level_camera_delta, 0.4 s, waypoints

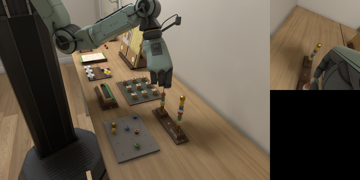R 105 372 625, 14 96 22, 9 21 -97, 4, tips 22 38 129, 24 70 130, 8 53 81, -13 50 72. Camera 528, 0 54 84, 100 0 0

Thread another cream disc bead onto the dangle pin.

R499528500500500500496t500503499i500498500m500500500r500500500
